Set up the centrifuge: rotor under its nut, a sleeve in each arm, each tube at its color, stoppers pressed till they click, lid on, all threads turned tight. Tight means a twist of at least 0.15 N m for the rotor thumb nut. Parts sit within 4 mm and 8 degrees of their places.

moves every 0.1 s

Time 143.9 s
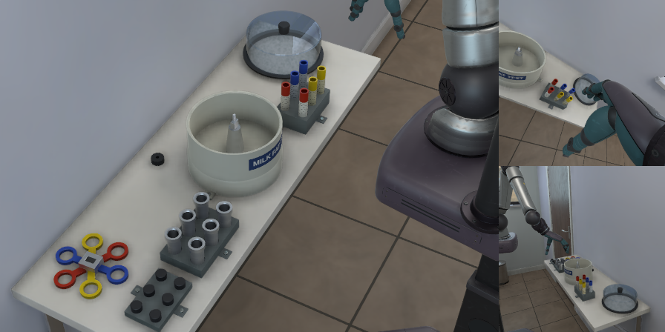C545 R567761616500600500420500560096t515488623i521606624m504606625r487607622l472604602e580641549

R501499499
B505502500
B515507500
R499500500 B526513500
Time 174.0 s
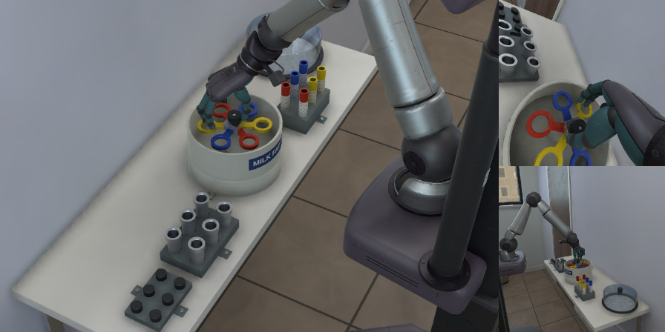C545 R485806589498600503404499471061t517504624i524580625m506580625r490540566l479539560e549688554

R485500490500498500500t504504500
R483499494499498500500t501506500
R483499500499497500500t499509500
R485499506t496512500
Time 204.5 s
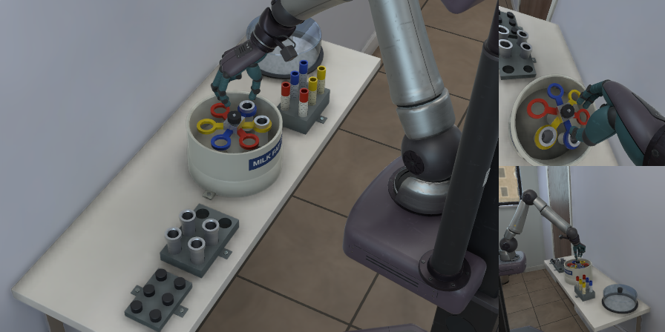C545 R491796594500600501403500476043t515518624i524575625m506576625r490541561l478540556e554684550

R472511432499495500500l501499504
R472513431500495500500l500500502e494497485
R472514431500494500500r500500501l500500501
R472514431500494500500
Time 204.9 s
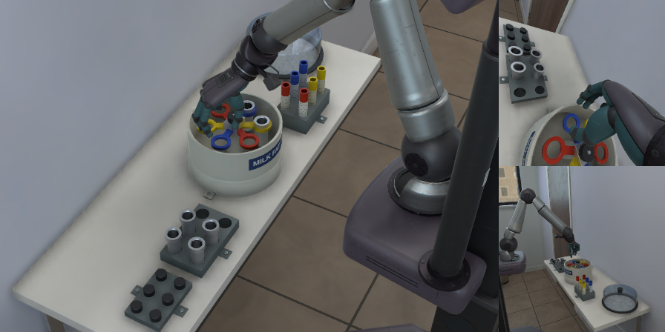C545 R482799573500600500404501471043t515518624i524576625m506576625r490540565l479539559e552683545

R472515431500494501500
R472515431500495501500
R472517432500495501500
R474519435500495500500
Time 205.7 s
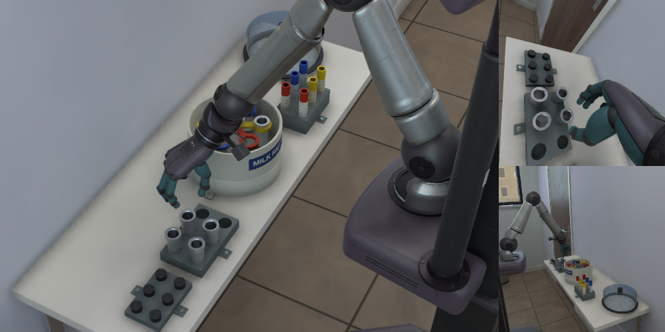C545 R466813536501600500408501460043t515518624i524576625m506576625r490540566l479539560e540689543

hold
hold
R501502499
hold
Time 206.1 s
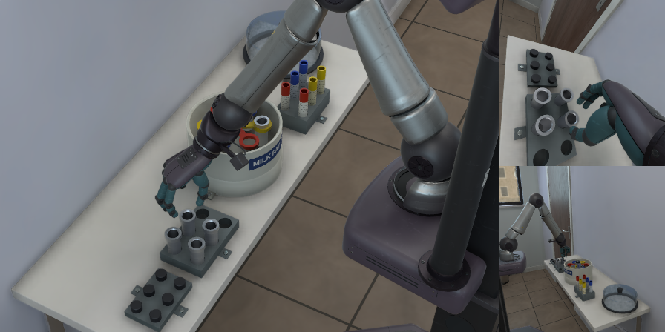C545 R466816534500600500409500460043t515518624i524576625m506576625r490540566l479539560e538691546

R501500500
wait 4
R502499501
hold
hold
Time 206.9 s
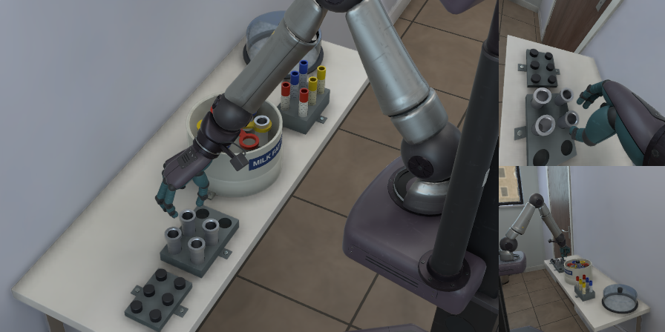C545 R466817534500600500409500460043t515518624i524576625m506576625r490540566l479539560e538691546

R501503501
R501508501
R501514501
R502517500
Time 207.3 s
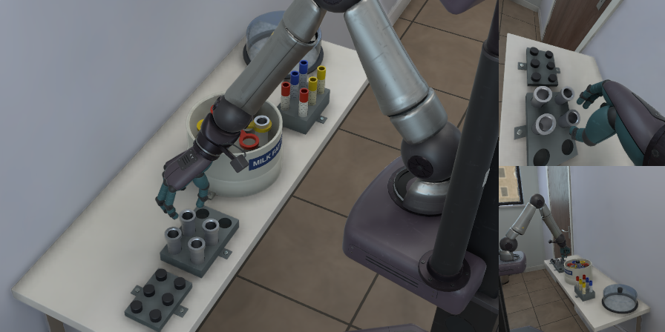C545 R466819535500600500408500460043t515518624i524576625m506576625r490540566l479539560e537692548

R502515500
R502511500t500505500i500495500m500495500
R502508500
R501506500t500505500i500495500m500495500
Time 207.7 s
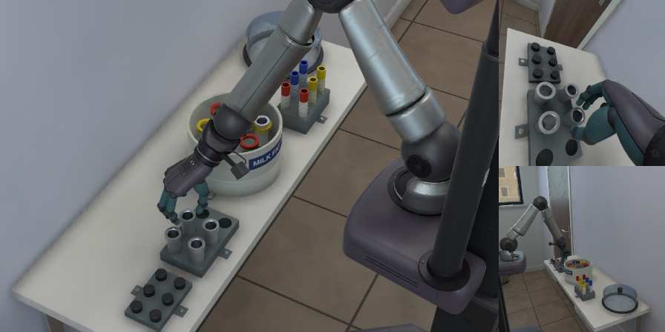C545 R466823535500600500409500460036t515521624i524572625m506572625r490540566l479539560e535696552

Rt500504500i500495500m500495500
R501502501t500504500i500496500m500495500
Rt500499500i500495500m500498500
Rt500504499i499499500m500498499
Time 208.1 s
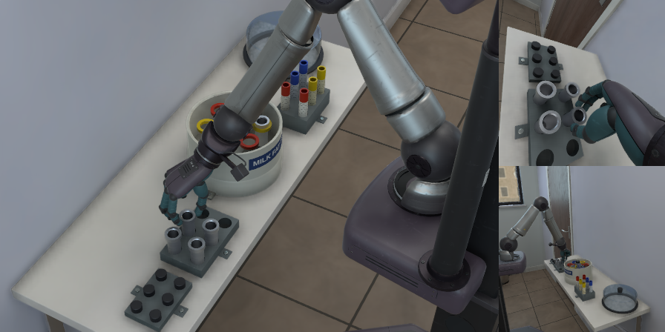C545 R466824535500600500409500460030t515523625i524568625m506568626r490540566l479539560e535697553

Rt501512497i499497499m500496498r500500498l500500498
Rt502519495i499495498m500493497r500500497
Ri499493498r500500497l501500497
Rt501516496i499492498m499491497r500500497
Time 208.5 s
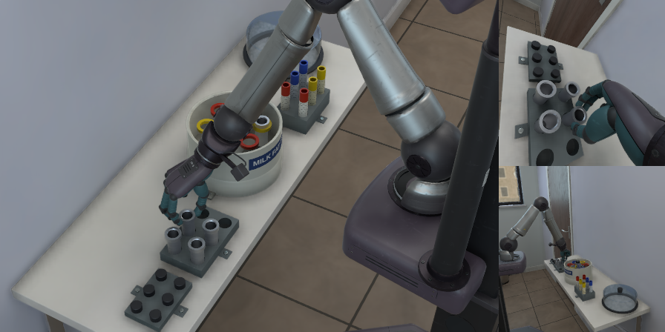C545 R466824535500600500409500460028t516525624i524568625m506568625r490540563l479539557e535697554

R502495499r500500497l501501498
R502488499r500500497l501500498
R502473500t500511498i499495499m500494498r500500497l500500498
R502456502l500500498
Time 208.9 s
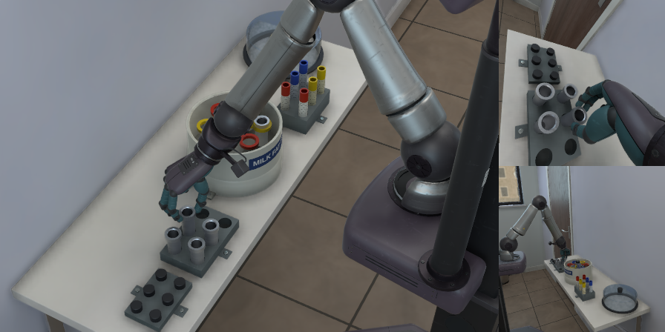C545 R466820535500600499409499460028t515525624i524567625m506568625r490540559l479540554e536694551

R505442507r500501497l500500498
R511436513l500501498
R519438524
R526444534500500499500t501513497i499494499r499501499l500501499
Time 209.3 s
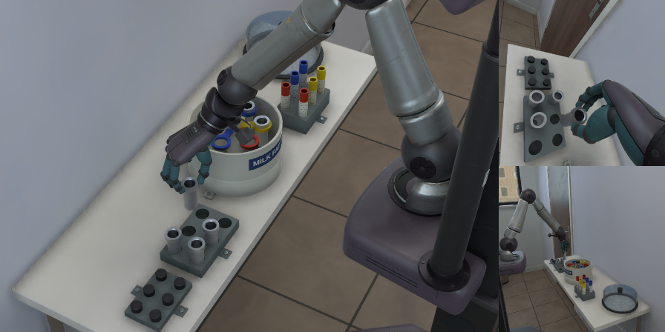C545 R469801539499600500409499460028t515525624i524567625m506568625r490541557l479541552e546683537

R532454544t501515496i499493498m500493497l500501499
R537464550t501517496i499492498m500492497r500501499
R540473555r500502499
R542481557
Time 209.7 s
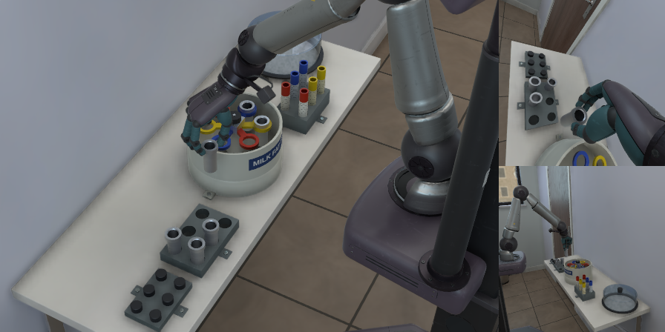C545 R480790554500600500409500460028t515525624i524567625m506567625r490543556l478542551e557678534

R543488558
R543493558t500511498i500495499m500495499e511501515
R540500554
R535508548
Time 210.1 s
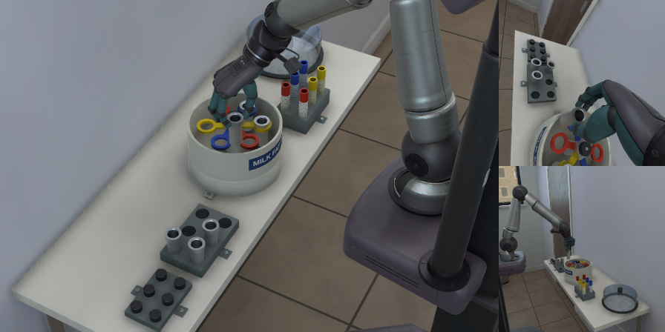C545 R492788572500600500409500459028t514525624i524567625m506568625r490543556l478542551e561678537

R527513535i499495499m500494498
R517515522
R509513511
hold
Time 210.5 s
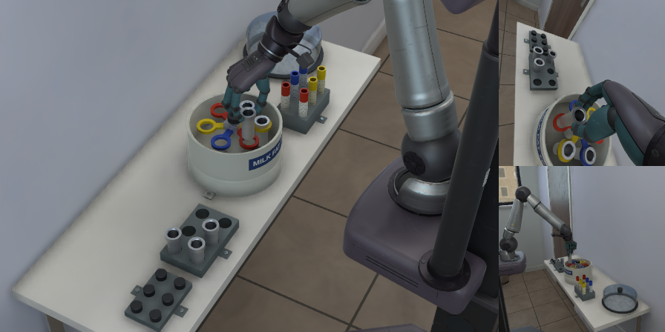C545 R498792580500600499409500459028t514525624i524567625m506568625r490543556l478542551e560680543

hold
hold
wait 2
Rt502511497
R501500499
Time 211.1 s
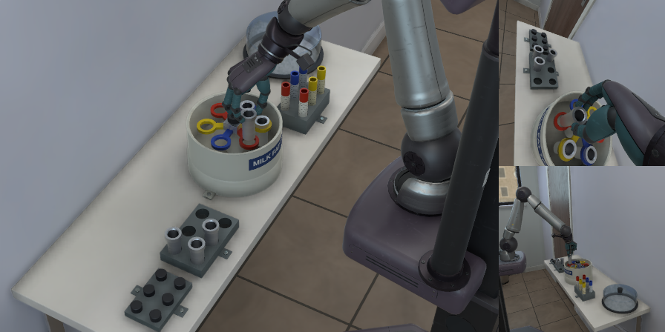C545 R498793580500600500409500459028t515525624i524567625m506568625r490543556l478542551e559680544

hold
hold
R501499499
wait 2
R501501499500500501500
R501503499500500502500
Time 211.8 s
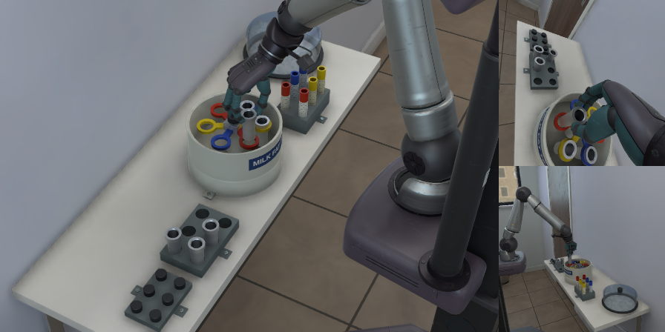C545 R498793580500600500409500459028t515525624i524567625m506568625r490543556l478542551e559680543

R502507500
R502510500
R501515500500500501500
R501521499
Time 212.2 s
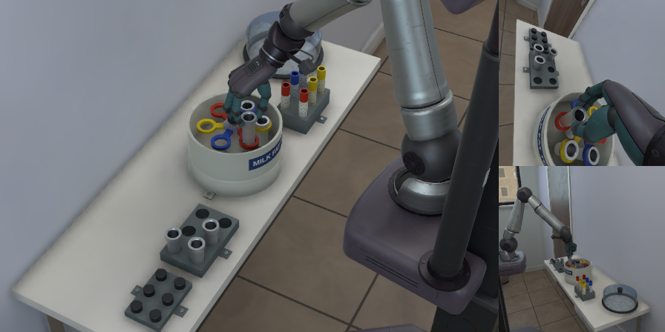C545 R498796580498600500409498459028t515525624i524567625m506568625r490543556l478542551e558681545

R501530499
R501536499
R501533499
R501526499
